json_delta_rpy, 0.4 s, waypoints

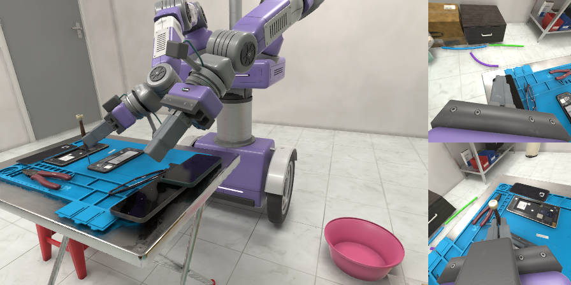R 665 -99 79, 50 -69 -53, -81 -59 0, 7. L 753 169 121, 70 -31 -64, -40 -92 0, 0. Camera 1045 421 272, -84 -42 -35, -44 90 -4

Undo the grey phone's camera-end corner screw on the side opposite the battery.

{"right": {"position": {"x": 0.1, "y": 0.0, "z": -2.5}, "grip": 0.00}, "left": {"position": {"x": 0.0, "y": 0.0, "z": 0.1}}}
